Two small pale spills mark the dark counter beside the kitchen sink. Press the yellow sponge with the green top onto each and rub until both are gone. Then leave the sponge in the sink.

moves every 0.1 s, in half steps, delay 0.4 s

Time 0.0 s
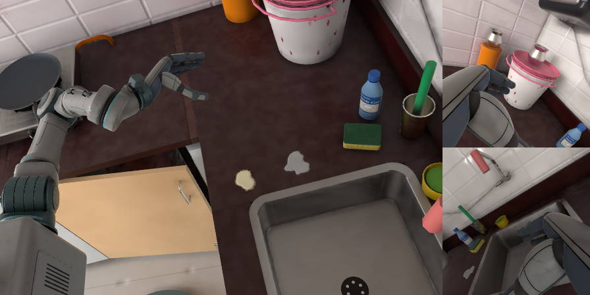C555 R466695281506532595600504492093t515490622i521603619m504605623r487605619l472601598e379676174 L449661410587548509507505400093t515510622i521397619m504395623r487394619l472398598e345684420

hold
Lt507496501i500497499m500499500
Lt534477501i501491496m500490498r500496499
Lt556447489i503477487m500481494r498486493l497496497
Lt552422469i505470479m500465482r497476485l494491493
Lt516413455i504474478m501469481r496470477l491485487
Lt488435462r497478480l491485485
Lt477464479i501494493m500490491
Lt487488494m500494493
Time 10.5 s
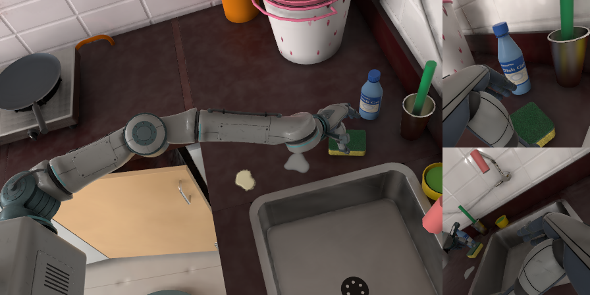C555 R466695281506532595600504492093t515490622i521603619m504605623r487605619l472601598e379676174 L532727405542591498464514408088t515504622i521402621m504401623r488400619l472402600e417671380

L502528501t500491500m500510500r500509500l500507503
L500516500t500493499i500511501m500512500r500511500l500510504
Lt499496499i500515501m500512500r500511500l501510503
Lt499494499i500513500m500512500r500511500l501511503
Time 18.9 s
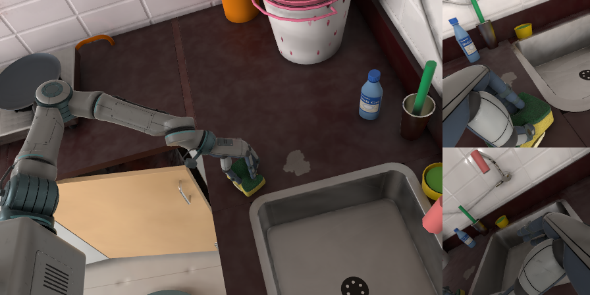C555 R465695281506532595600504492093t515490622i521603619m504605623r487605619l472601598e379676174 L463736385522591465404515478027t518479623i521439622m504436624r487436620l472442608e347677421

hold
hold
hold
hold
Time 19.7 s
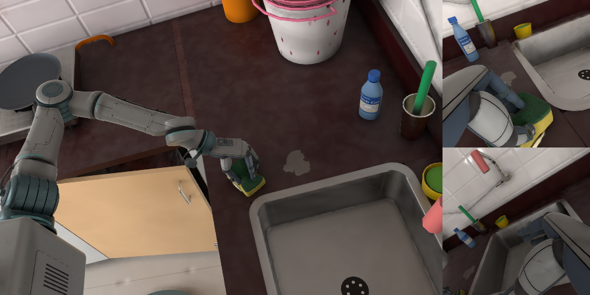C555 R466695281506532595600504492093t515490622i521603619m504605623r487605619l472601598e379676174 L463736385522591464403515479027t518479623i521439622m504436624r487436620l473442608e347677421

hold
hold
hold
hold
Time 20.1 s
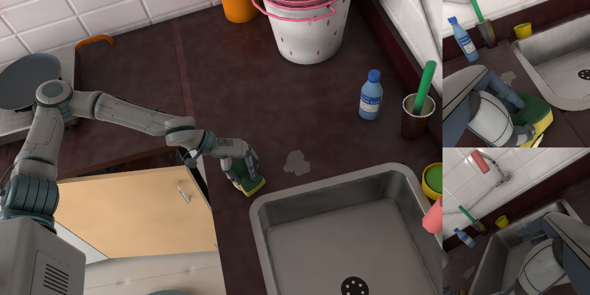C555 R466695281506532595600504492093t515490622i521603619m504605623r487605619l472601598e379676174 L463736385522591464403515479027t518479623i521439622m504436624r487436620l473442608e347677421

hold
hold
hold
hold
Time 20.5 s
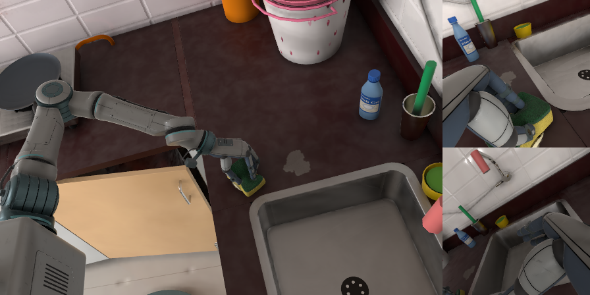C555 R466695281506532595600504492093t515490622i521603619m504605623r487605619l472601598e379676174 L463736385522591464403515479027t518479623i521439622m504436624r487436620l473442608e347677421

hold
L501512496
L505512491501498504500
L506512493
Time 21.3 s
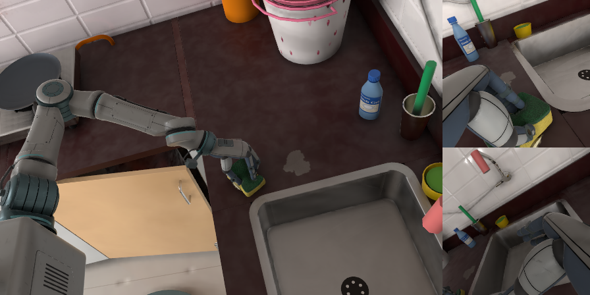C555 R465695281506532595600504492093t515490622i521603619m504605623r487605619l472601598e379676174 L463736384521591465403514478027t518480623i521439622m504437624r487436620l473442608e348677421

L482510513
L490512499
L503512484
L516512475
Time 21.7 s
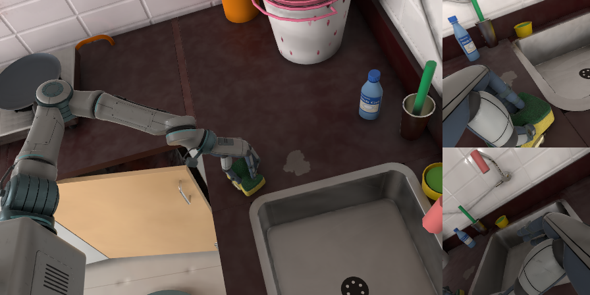C555 R466695280506532595600504492093t515490622i521603619m504605623r487605619l472601598e379676174 L463736386521591465403514479028t519480623i521439622m504436624r487436620l473442608e347678421

L522510473
L518510487
L511510505
L495510524
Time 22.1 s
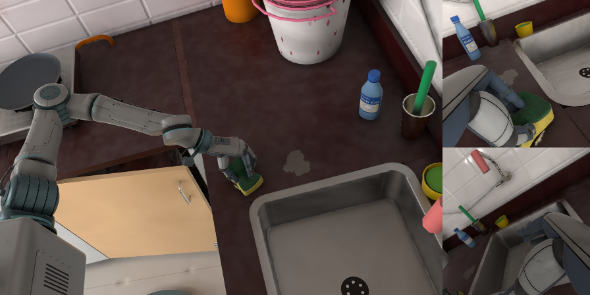C555 R466695281506532595600504492093t515490622i521603619m504605623r487605619l472601598e379676174 L461736386521591465403514478027t518479623i521438623m504436625r487436620l473442608e345679421

L482510534
L475510530
L476510518
L487510496
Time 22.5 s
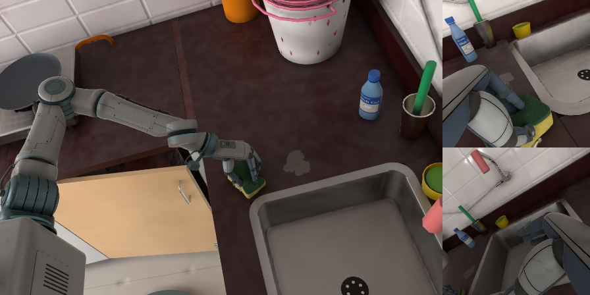C555 R466695280506532595600504492093t515490622i521603619m504605623r487605619l472601598e379676174 L464736383521591465403513478027t518481623i521440622m504437624r487437620l472442608e350675421

L503512476
L520512466
L530512467
L525510484
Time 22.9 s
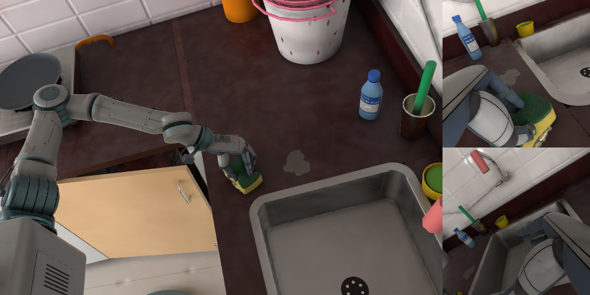C555 R466695280506532595600504492093t515490622i521603619m504605623r487605619l472601598e379676174 L460735388521591465403514478028t519479623i521438623m504436625r487436620l473442608e343681420

L515510506
L495510530
L479510544
L470510537
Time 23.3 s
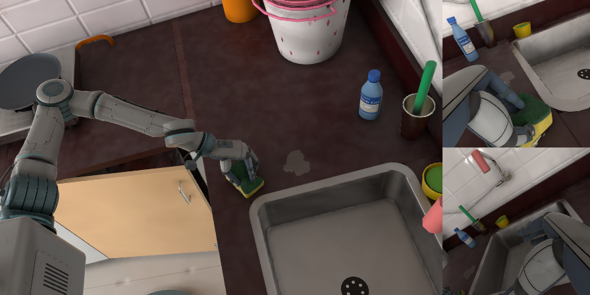C555 R465695281506532595600504492093t515490622i521603619m504605623r487605619l472601598e379676174 L463736383521591465403514478027t517480623i521440622m504437624r487437620l473442608e350676421

L467510520
L481510492
L503510468
L523512457
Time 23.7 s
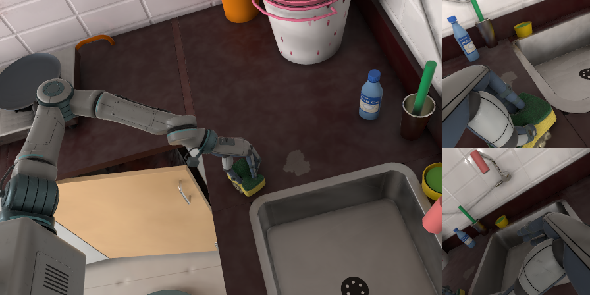C555 R466695280506532595600504492093t515490622i521603619m504605623r487605619l472601598e379676174 L463736386521591465403514479028t519481623i521439622m504436624r487437620l473442608e347678421

L536512461
L534510485
L521510514
L497510539
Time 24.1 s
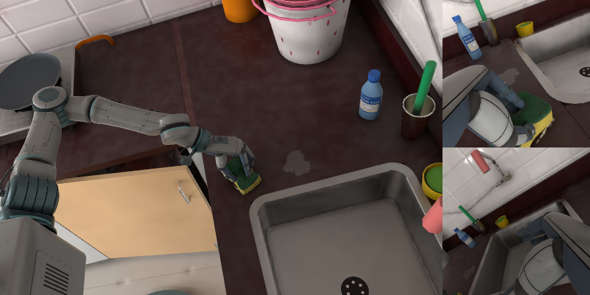C555 R465695281506532595600504492093t515490622i521603619m504605623r487605619l472601598e379676174 L460736386521591465403514478027t518479623i521438623m504436624r487436620l473442608e344681420

L475508551
L463508541
L461510518
L479512488
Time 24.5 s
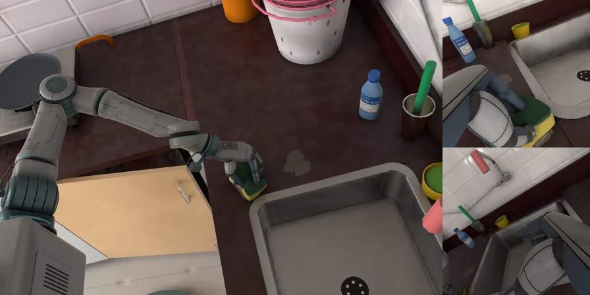C555 R466695280506532595600504492093t515490622i521603619m504605623r487605619l472601598e379676174 L466736382520591465403513479028t518481623i521440622m504438624r487437620l473442608e353673421

L501512461
L524510453
L541510460
L539512486
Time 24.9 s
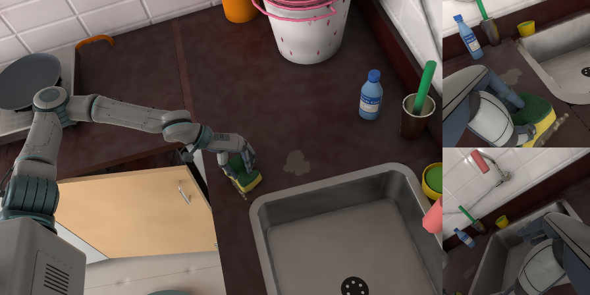C555 R466695281506532595600504492093t515490622i521603619m504605623r487605619l472601598e379676174 L459735389521591465403514478028t519479623i521438623m504435625r487436620l473442608e342683420

L524510517
L498508543
L475508557
L460510543
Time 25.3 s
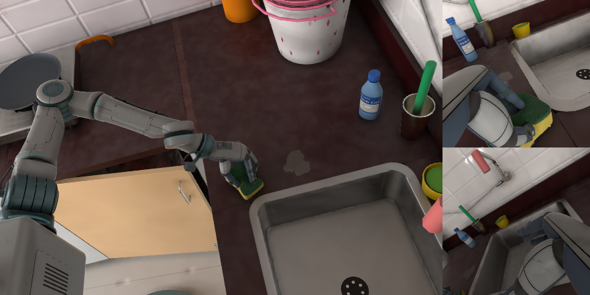C555 R465695281506532595600504492093t515490622i521603619m504605623r487605619l472601598e379676174 L463736381521591465403514478027t517480623i521440622m504437624r487437620l472442608e350675421

L456510516
L472510483
L496510455
L526512447
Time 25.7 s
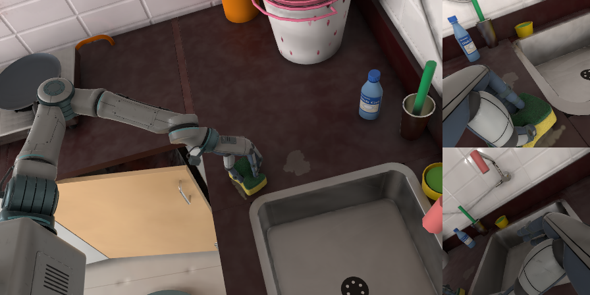C555 R466695280506532595600504492093t515490622i521603619m504605623r487605619l472601598e379676174 L464735388521591465403513478028t519481623i521439622m504436624r487437620l473442608e348678421

L546512457
L543512488
L529510521
L501508548
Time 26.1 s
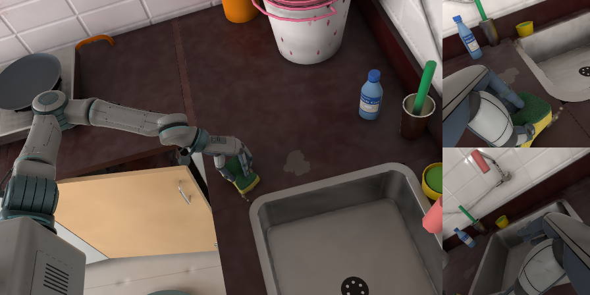C555 R466695281506532595600504492093t515490622i521603619m504605623r487605619l472601598e379676174 L458735387521591465403514478027t518479623i521438623m504436624r487436620l473442608e342684420

L474508561
L456510545
L450510515
L469510478
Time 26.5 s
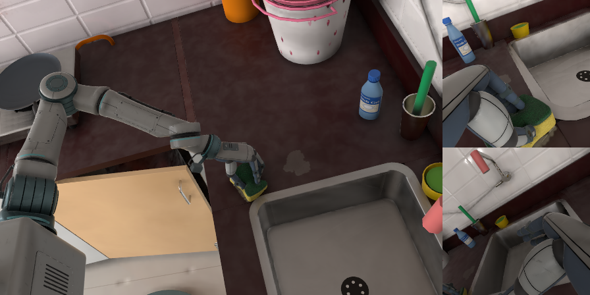C555 R466695280506532595600504492093t515490622i521603619m504605623r487605619l472601598e379676174 L466736382520591465403513479028t518481623i521440622m504438624r487437620l473442608e354671421

L496510451
L526512447
L548512458
L546512491
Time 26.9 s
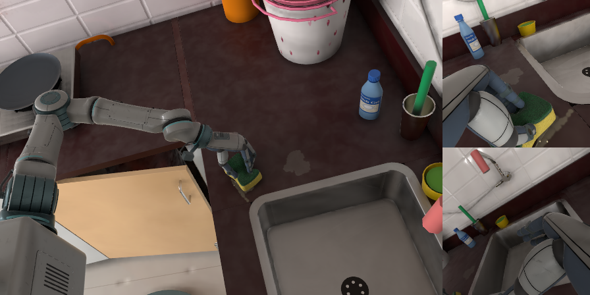C555 R466695281506532595600504492093t515490622i521603619m504605623r487605619l472601598e379676174 L459735390521591465403514478028t519479623i521438623m504435625r487436620l473442608e341686419

L532510526
L502508551
L474508561
L454510543
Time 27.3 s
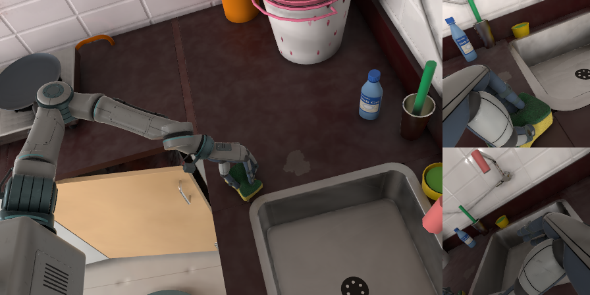C555 R465695281506532595600504492093t515490622i521603619m504605623r487605619l472601598e379676174 L463736381521591465403514478027t517480623i521440622m504437624r487437620l472442608e350675421

L448510514
L467510478
L494510450
L504512457
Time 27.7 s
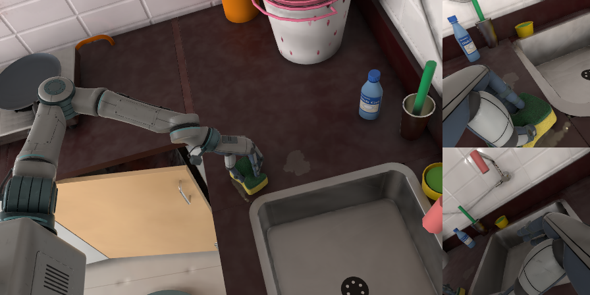C555 R466695280506532595600504492093t515490622i521603619m504605623r487605619l472601598e379676174 L465736386520591465403513478028t519481623i521439622m504437624r487437620l473443608e348679421

L504512480
L500510494
hold
hold
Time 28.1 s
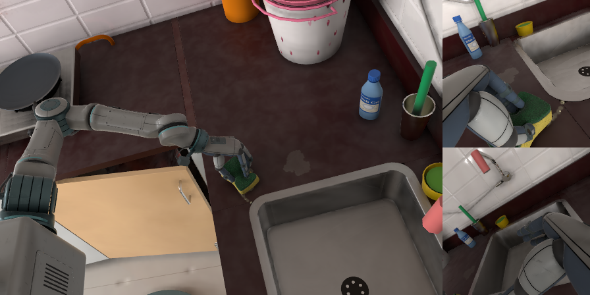C555 R465695281506532595600504492093t515490622i521603619m504605623r487605619l472601598e379676174 L458735385521591465403514478027t518479623i521438623m504436624r487436620l472442608e341689418

hold
hold
hold
L500490492
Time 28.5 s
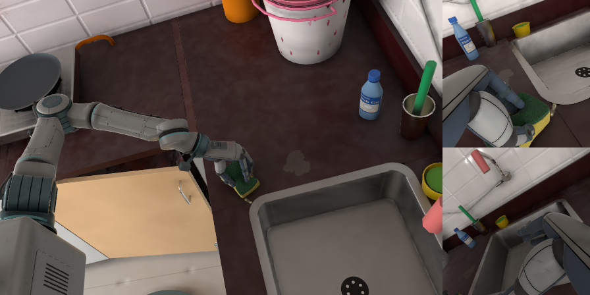C555 R465695281506532595600504492093t515490622i521603619m504605623r487605619l472601598e379676174 L459735383521591465403514478027t517479623i521439622m504436624r487436620l472442608e342688419

L505470483
L513468462
L517478449501498498500
L514508458
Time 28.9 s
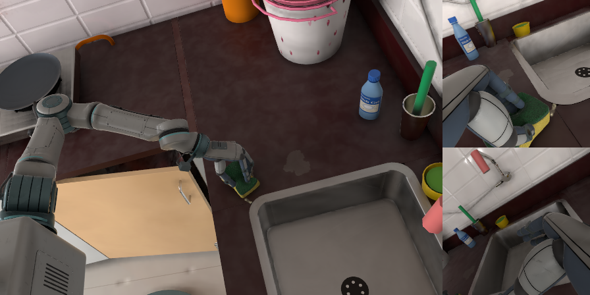C555 R466695281506532595600504492093t515490622i521603619m504605623r487605619l472601598e379676174 L459736383521591465403514478027t517479623i521439622m504436624r487436620l472442608e342688419

L507534475498500499500
L503538490e529462502
L501532498
L498522499
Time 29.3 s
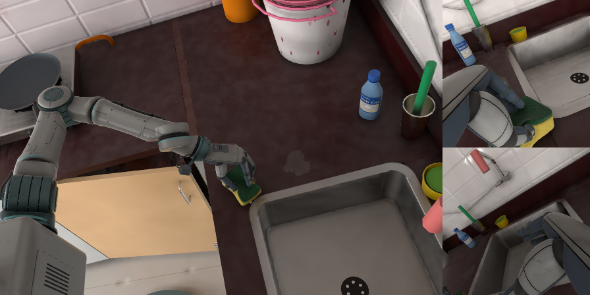C555 R466695281506532595600504492093t515490622i521603619m504605623r487605619l472601598e379676174 L461730376521591465403513478027t517480623i521439622m504436624r487436620l472442608e347680421

hold
hold
hold
hold
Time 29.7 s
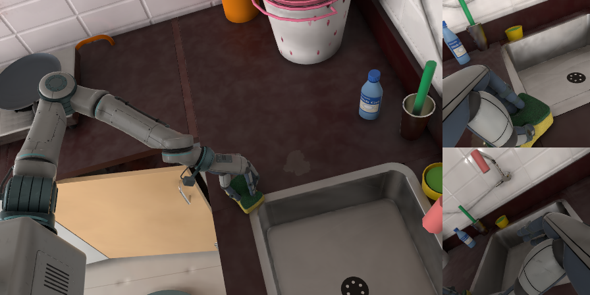C555 R465695281506532595600504492093t515490622i521603619m504605623r487605619l472601598e379676174 L462735372522591465404514478027t517480623i521439622m504437624r487436620l472442608e354671421

hold
hold
L501512498
L503510497
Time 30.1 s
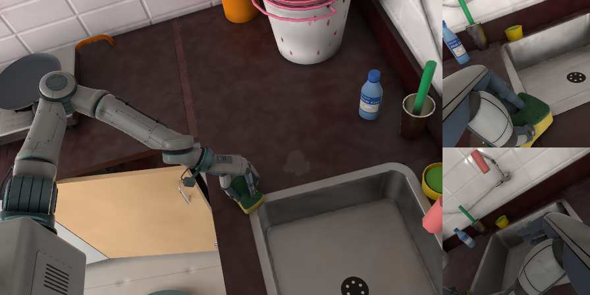C555 R465695281506532595600504492093t515490622i521603619m504605623r487605619l472601598e379676174 L462736372522591465404514478027t517480623i521439622m504437624r487436620l472442608e354670421

L504510501
L505510506
L499508512
L491508516
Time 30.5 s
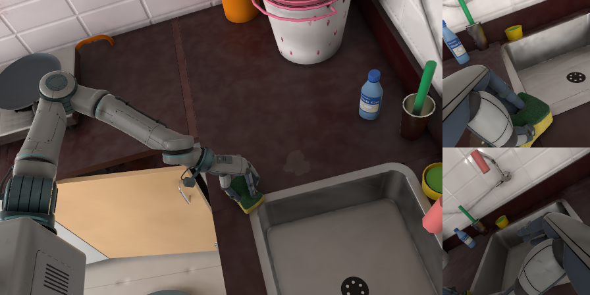C555 R465695281506532595600504492093t515490622i521603619m504605623r487605619l472601598e379676174 L462736372522591465404514478027t517480623i521439622m504437624r487436620l472442608e354670421

L486510513
L486510506
L491510495
L498510485
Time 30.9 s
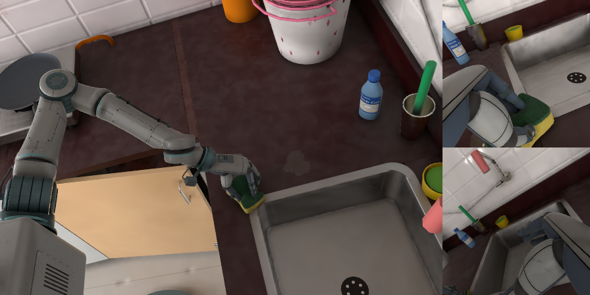C555 R465695281506532595600504492093t515490622i521603619m504605623r487605619l472601598e379676174 L463736373521591465403514478028t518481623i521440622m504437624r487437620l472442608e354670421

L507510483
L512510487
L514510496
L510508507
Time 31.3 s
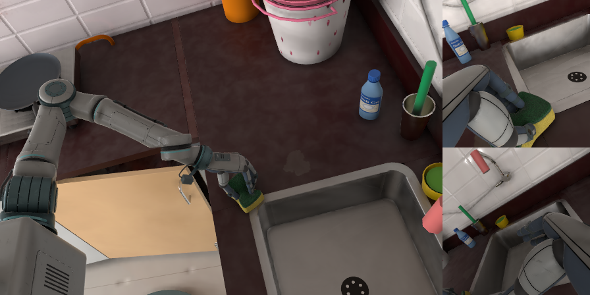C555 R466695281506532595600504492093t515490622i521603619m504605623r487605619l472601598e379676174 L461736373522591464404514478028t519480623i521438623m504436624r487436620l473442608e350676421

L498508520
L488508526
L480508517
L478510504
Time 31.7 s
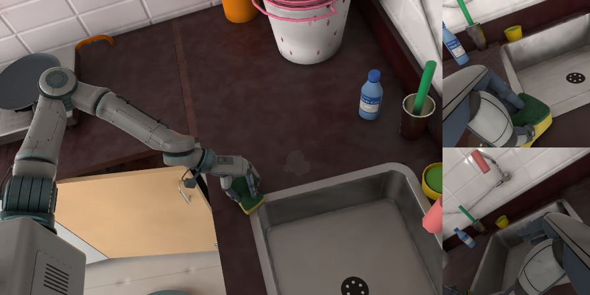C555 R465695281506532595600504492093t515490622i521603619m504605623r487605619l472601598e379676174 L463736371521591465404514478028t517481623i521440622m504437624r487437620l472442608e357666421

L486510490
L499510481
Re500498500 L512510479e562386503
L520510481
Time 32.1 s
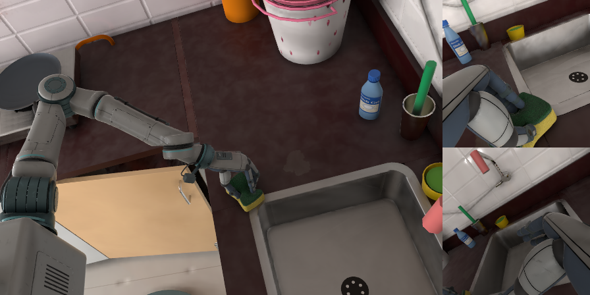C555 R466695280506532595600504492093t515490622i521603619m504605623r487605619l472601598e379676174 L462735374522591465404514478028t519481623i521439622m504436624r487436620l473442608e350677421

L518510489
L511508512
L497506526
L485508531500498500500
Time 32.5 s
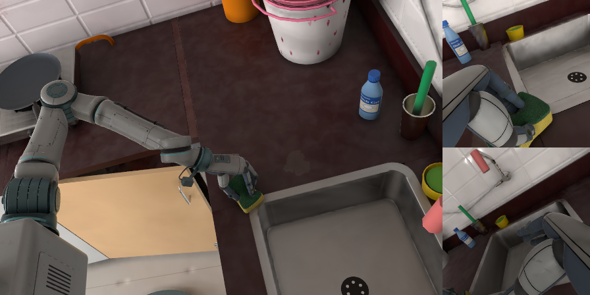C555 R465695281506532595600504492093t515490622i521603619m504605623r487605619l472601598e379677174 L462736373522591465404515477027t518480623i521439622m504436624r487436620l472442608e352673421

L478508519
L474508503
L483510487
L498510472
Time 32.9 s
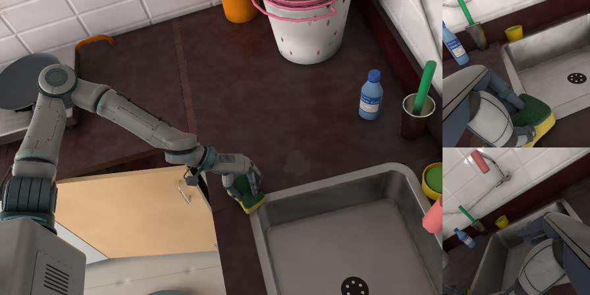C555 R466695280506532595600504492093t515490622i521603619m504605623r487605619l472602598e379676174 L464735373521591464403514478028t518481623i521440622m504437624r487437620l472442608e357665421

L516510475
L525510484
L525510499
L518508516
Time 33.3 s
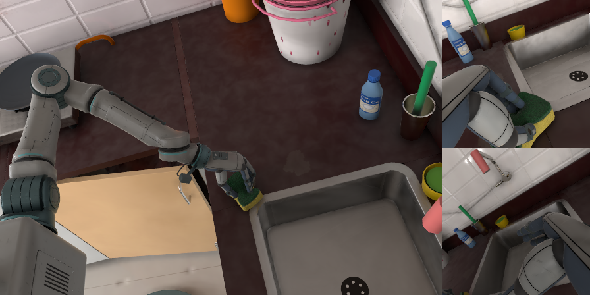C555 R466695281506532595600504492093t515490622i521603619m504605623r487605619l472602598e379676174 L460735374522591465404515477028t518479623i521438623m504436624r487436620l473442608e352665421

L500506537
L475522543499500504500
L473506530499500502500
L474500511500500500500
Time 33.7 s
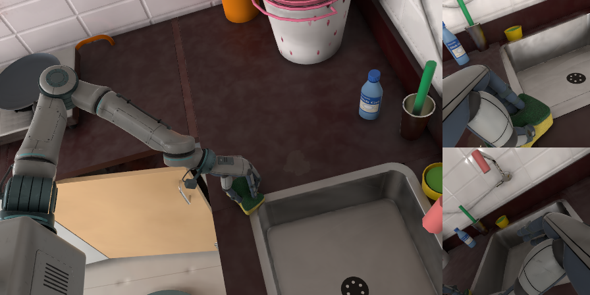C555 R465695281506532595600504492093t515490622i521603619m504605623r487605619l472602598e379676174 L464736371521591465404514477028t517481623i521440622m504438624r487437620l472442608e358665421

L486506492
L502510473
L517510476
L527510485
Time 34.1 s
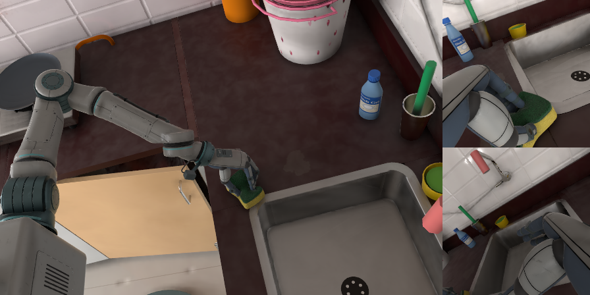C555 R466695281506532595600504492093t515490622i521603619m504605623r487605619l472602598e379676174 L461735377521591464403514478028t520480623i521438623m504436624r487436620l473442608e353665421

L528510504
L520508525
L500506544
L481508551
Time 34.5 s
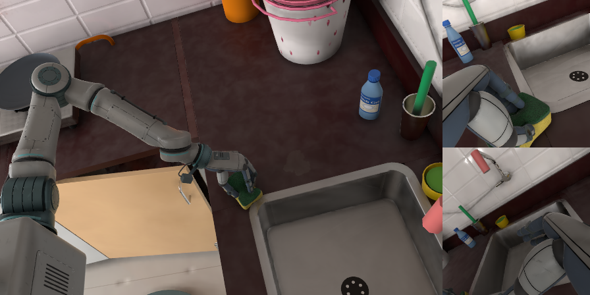C555 R465695281506532595600504493093t515490622i521603619m504605623r487605619l472601598e379676174 L461735375522591465404514477027t517480623i521438623m504436624r487436620l472442608e355663420

L470508539500500500500
L468508518
L483510493
L503510474
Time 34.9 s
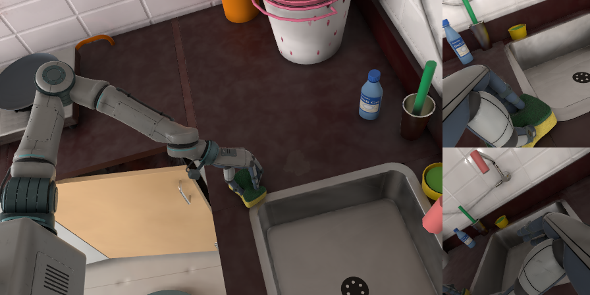C555 R466695280506532595600504492093t515490622i521603619m504605623r487605619l472602598e379676174 L465736378521591465403514478029t519482623i521439622m504437624r487437620l472443608e357661420

L520510473
L533510480
L530510503
L520508525
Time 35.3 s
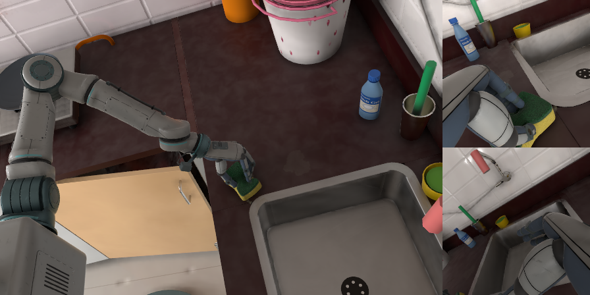C555 R466695281506532595600504492093t515490622i521603619m504605623r487605619l472602598e379676174 L460735382522591465404515478028t519479623i521438623m504436624r487436620l472442608e354654419

L500508544
L480508553
L466508538
L464508515
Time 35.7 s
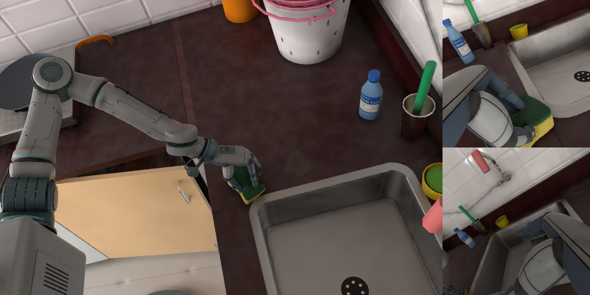C555 R465695281506532595600504492093t515490622i521603619m504605623r487605619l472602598e379676174 L465736379521591465403514478028t517481623i521440622m504437624r487437620l472442608e359656419

L481510486
L501510467
L521510462
L536510471
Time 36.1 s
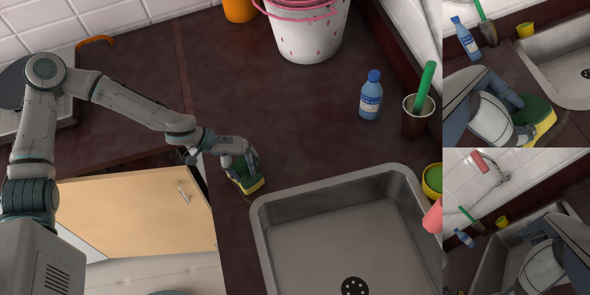C555 R466695280506532595600504492093t515490622i521603619m504605623r487605619l472601598e379676174 L462735387522591465404514478028t519480623i521438623m504436624r487436620l472443608e357650417

L535510494
L523510521
L499508539
L476508545
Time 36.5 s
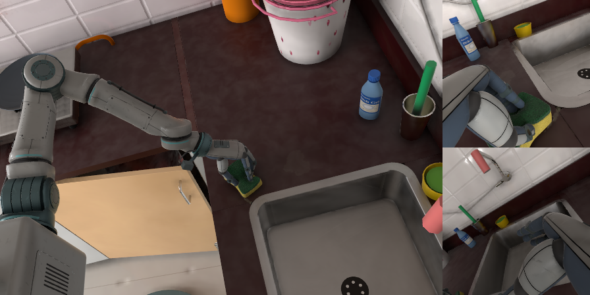C555 R465695281506532595600504493093t515490622i521603619m504605623r487605619l472602598e379676174 L461735384522591465404515478027t518479623i521438623m504436624r487436620l472442608e356654419

L464508531
L462508508
L481510480
L499510462
